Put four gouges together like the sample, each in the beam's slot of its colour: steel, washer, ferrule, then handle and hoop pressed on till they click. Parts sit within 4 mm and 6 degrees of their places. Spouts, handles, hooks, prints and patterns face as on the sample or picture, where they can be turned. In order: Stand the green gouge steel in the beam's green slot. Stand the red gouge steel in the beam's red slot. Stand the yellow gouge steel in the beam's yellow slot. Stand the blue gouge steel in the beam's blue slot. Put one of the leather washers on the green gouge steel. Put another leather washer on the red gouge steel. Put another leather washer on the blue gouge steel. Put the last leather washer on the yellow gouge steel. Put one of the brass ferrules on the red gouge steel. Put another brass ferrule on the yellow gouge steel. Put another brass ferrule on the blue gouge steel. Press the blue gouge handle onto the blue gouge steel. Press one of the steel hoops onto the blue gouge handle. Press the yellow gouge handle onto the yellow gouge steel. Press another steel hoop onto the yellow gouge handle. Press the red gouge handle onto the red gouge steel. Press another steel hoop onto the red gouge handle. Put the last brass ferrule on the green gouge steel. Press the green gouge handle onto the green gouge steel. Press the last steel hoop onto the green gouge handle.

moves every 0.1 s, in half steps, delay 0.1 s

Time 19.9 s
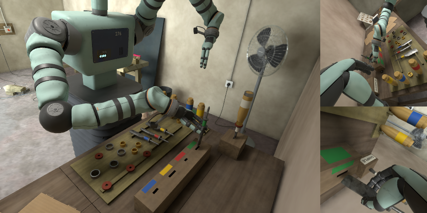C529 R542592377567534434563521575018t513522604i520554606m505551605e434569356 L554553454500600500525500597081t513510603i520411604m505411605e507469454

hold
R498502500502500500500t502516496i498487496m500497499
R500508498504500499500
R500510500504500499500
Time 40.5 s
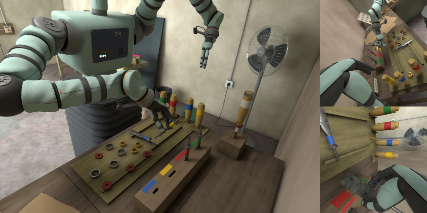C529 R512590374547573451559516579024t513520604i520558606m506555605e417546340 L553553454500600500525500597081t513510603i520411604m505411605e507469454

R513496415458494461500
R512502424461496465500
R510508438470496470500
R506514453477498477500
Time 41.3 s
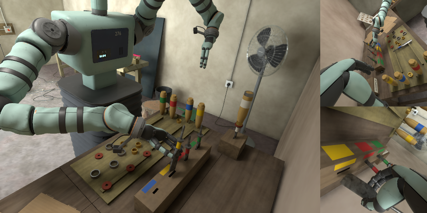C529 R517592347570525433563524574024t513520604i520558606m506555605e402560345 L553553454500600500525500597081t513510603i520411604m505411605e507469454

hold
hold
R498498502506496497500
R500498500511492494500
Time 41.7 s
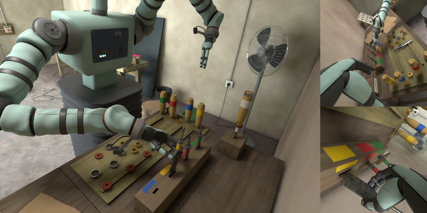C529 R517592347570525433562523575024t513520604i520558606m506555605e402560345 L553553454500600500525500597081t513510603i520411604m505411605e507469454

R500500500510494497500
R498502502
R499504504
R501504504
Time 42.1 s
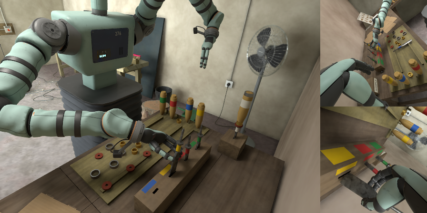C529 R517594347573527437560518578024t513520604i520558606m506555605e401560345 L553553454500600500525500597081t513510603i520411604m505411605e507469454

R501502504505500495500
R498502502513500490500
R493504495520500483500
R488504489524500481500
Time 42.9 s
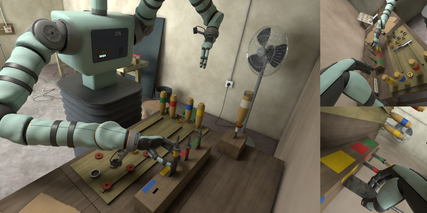C529 R515596345577527442561497579024t513520604i520558606m506555605e397568350 L553553454500600500525500597081t513510603i520411604m505411605e507469454

R496512503502502498500
R494526501505504493500t502515496i498490497
R496534501
R498534500502500498500
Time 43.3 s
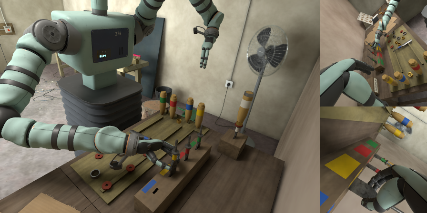C529 R515600345576527441562493578024t513520604i520558605m506555605e396572353 L553553454500600500525500597081t513510603i520411604m505411605e507469454

R498524500
R498514502
hold
R500498502
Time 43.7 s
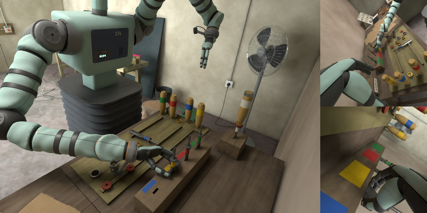C529 R515605345577526441562492578024t513519604i520557605m506555605e396576356 L553553454500600500525500597081t513510603i520411604m505411605e507469454

hold
hold
R498498502t502512497i499493498m499496498
Rt500504499i500498499m500499499
R497496505t500499500i500501500m500501500
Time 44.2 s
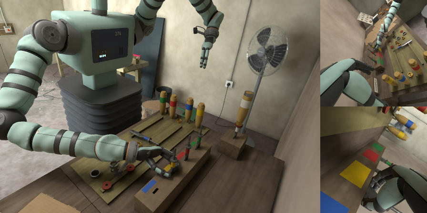C529 R515606345577526441562493578024t513519604i520558605m505555605e396576356 L553553454500600500525500597081t513510603i520411604m505411605e507469454

R493494509t500499500i500501500m500501500
R482490517t500498500i500502500m500502500
R469486526502500502500t500498500i500502500m500503500
R468476533510500511500t500495500i500506500m500509500
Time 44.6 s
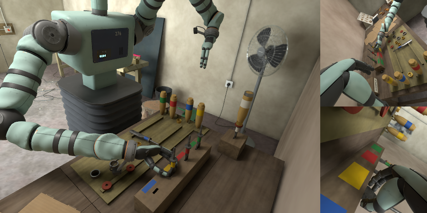C529 R513605347577526441562492578028t513517604i520559605m506556605e394577356 L553553454500600500525500597081t513510603i520411604m505411605e507469454

R471470538517498524500i500506500m500509500
R474472548525496537500
R477480556531496546500
R476488560533498552500
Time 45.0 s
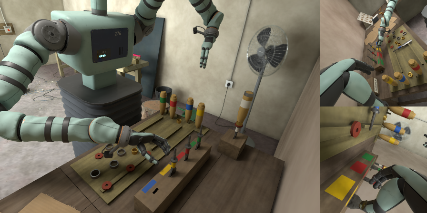C529 R506600357570550448562494578040t513513604i520566605m506566605e394558345 L553553454500600500525500597081t513510603i520411604m505411605e507469454

R472492562533496552500e551404459
R471494567533496552500
R473498568533496552500
R473502570535496552500
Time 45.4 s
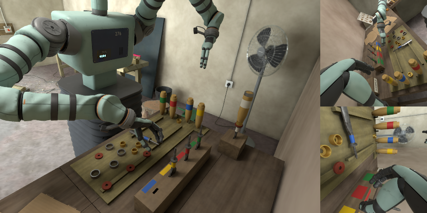C529 R500600369549579463562498578041t513513604i520566605m506566605e401544339 L553553454500600500525500597081t513510603i520411604m505411605e507469454

R475504570535496552500
R475508570535496552500
R477514570535496550500
R479518566533496548500
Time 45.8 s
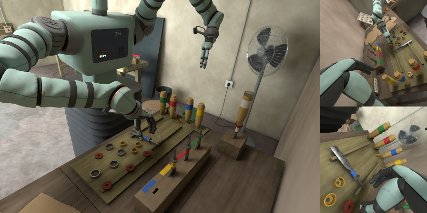C529 R493603387510599491560501580041t513513604i520566605m506566605e417535338 L553553454500600500525500597081t513510603i520411604m505411605e507469454

R480522559530496544500
R483526549523498535500
R487528536515498524500
R491526521510500513500
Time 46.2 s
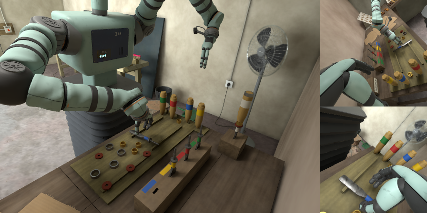C529 R488609399481598510557503582041t513513604i520566605m506566605e426541341 L553553454500600500525500597081t513510603i520411604m505411605e507469454

R495522509
R498512502500500500500
hold
hold
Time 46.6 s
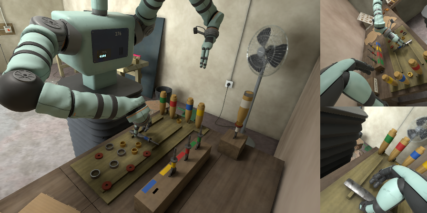C529 R487613401477596513557502582041t513513604i520566605m506566605e427543342 L553553454500600500525500597081t513510603i520411604m505411605e507469454

hold
R500510502502500498500t500506500i500495500m500495500
R502520502504500497500
R502516500i500495500m500495500
R500508500t500504500i500495500m500495500
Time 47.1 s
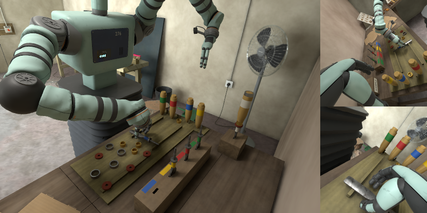C529 R487616400478596514557501582034t513516605i520563605m506563605e426546342 L553553454500600500525500597081t513510603i520411604m505411605e507469454

R498502502500500498500t500504500i500495500m500495500
Rt500504500i500495500m500495500
Rt500504500i500495500m500495500
Rt500504500i500495500m500495500
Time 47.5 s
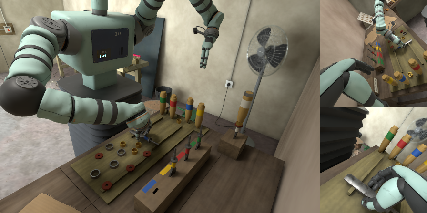C529 R488617400479597515557500582024t513521605i520557605m506557605e426547342 L553553454500600500525500597081t513510603i520411604m505411605e507469454

Rt499504500i500495500m500495500
Rt499504500i500495500m500495500
R498494502t500499500i500500499m500495500
R498478502t500505499i499498499m500499499
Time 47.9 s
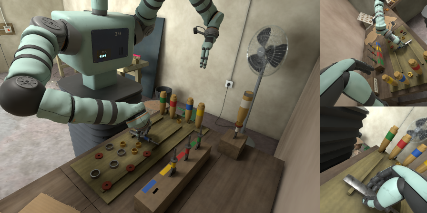C529 R488617400479597515557500582016t513523605i520552606m506552605e426547342 L553553454500600500525500597081t513510603i520411604m505411605e507469454

R500458500498500498500t501512497i499495499m499497498
R502440486488500489500t502518494i499492498m499495497
R504428469477498477500t502517494i499491497m499493496
R509430450467496466500t502517495i498490497m500492497
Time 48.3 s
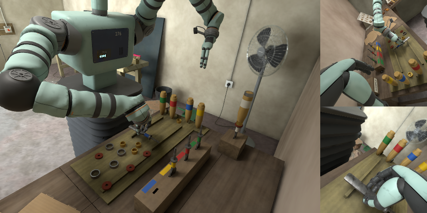C529 R488608398485598509557502582014t513526604i520552606m505551605e423537339 L553553454500600500525500597081t513510603i520411604m505411605e507469454

R513440436462494461500t502516495
R514452423460494459500m500492497
R515462419460496459500
R515468417460496459500
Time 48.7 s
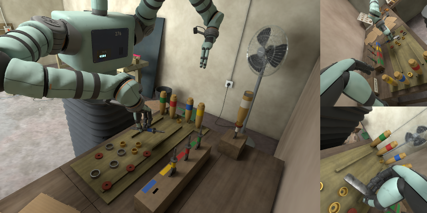C529 R492597384511598484555508583013t513525604i520552606m506551605e415530337 L553553454500600500525500597081t513510603i520411604m505411605e507469454

R516472415458494459500
R518478413458494457500
R518482413458496457500
R518488413458496457500
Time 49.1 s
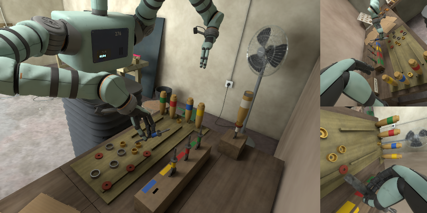C529 R497591364541581457556515581013t513525604i520552606m506551605e403529336 L553553454500600500525500597081t513510603i520411604m505411605e507469454

R520492412460496457500
R519496417460496459500
R516502425463496463500
R514508440470496470500
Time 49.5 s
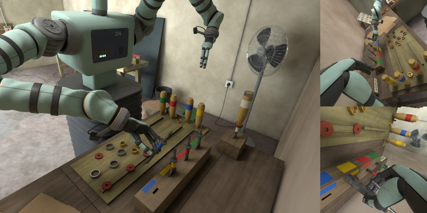C529 R502588342565544438560522577013t513525604i520552606m506551605e392541339 L553553454500600500525500597081t513510603i520411604m505411605e507469454

R510514454477498477500
R504520473486500488500
R501522490
R500512500
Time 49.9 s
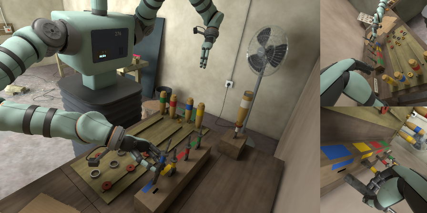C529 R504591333571525434561524575013t513525604i520552606m506551605e390550342 L553553454500600500525500597081t513510603i520411604m505411605e507469454

hold
hold
hold
R498496502498490488500
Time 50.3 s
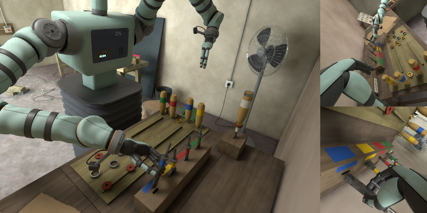C529 R504593332570525434562525575013t513525604i520552606m506551605e390551342 L553553454500600500525500597081t513510603i520411604m505411605e507469454

R498498502497480480500
R496498503498486486500
R498496502499496494500
hold
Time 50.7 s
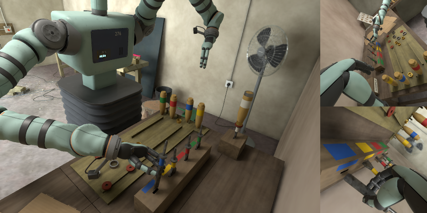C529 R504592332578517440557520580013t513525604i520552606m506551605e388555344 L553553454500600500525500597081t513510603i520411604m505411605e507469454

hold
hold
hold
R498502502
R499506504500498502500
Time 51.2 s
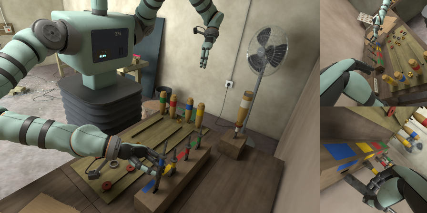C529 R504592332578517440557519580013t513525604i520552606m506551605e388556345 L553553454500600500525500597081t513510603i520411604m505411605e507469454

R501508504
R501506504502500500500
R501504504505500495500
R498500502511500490500
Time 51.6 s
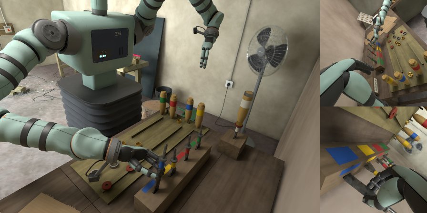C529 R505595333579518441556517581013t513525604i520552606m506551605e388558346 L553553454500600500525500597081t513510603i520411604m505411605e507469454

R494502497520500483500
R491504491524500481500
R491502493516500486500
hold
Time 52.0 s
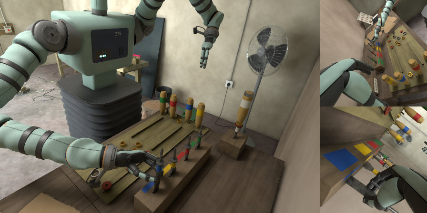C529 R503596331581517443557500582013t512525604i519551606m506551605e387564349 L553553454500600500525500597081t513510603i520411604m505411605e507469454

hold
R500494502
R500498502
R498510500504504497500
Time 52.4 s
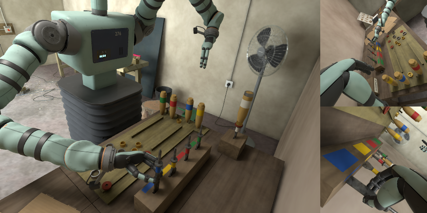C529 R503596331581517444557499582013t513525604i519551606m506551605e386565350 L553553454500600500525500597081t513510603i520411604m505411605e507469454

R496522501507506495500
R496530501507504495500
R498532500
R500522502t501516495i499490496
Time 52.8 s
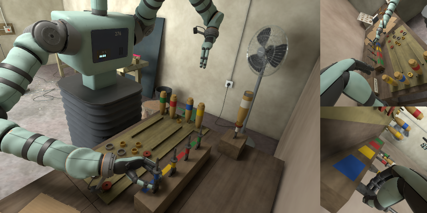C529 R502602330580517442559493580013t513525604i520552606m506551605e387570353 L553553454500600500525500597081t513510603i520411604m505411605e507469454

R501512504
hold
R498498502
hold
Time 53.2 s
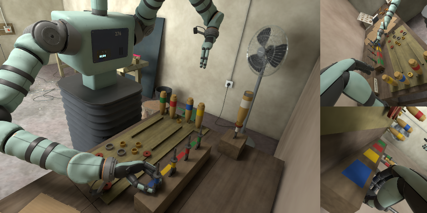C529 R503605330580517442560493580013t512525604i520551605m506551605e388572354 L553553454500600500525500597081t513510603i520411604m505411605e507469454

hold
R500498502t501512497i499493498m499494498
Rt500504499i500497499m500498499
R497496505t500499500i500501500m500501500
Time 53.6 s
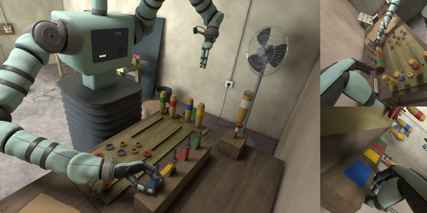C529 R502605330580517442560493580014t512525605i520551605m505551605e388572354 L553553454500600500525500597081t513510603i520411604m505411605e507469454

R491496507t500499500i500501500m500502500
R480492517t500499500i500502500m500502500
R469488526502502500500t500498500i500502500m500503500
R472480534513508506500t500495500i500506500m500507500
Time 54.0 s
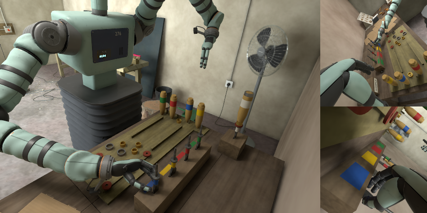C529 R499605332580517442560493580017t512523605i521553605m505553605e385572355 L553553454500600500525500597081t513510603i520411604m505411605e507469454

R481472537524514513500t500490500i499511500m500512500
R492474542535520519500t500491500i499512500m500512500
R499480549544524524500m500508500
R501486552548526526500
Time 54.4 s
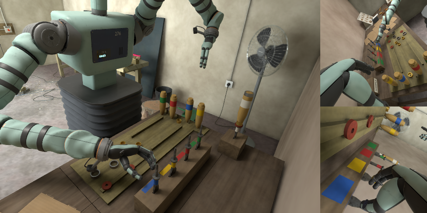C529 R496601340569539439570485569038t512514605i520564606m505565605e379570356 L553553454500600500525500597081t513510603i520411604m505411605e507469454

R501492554546526526500
R501496554546526526500
R501498554546526526500
R503500554546526526500
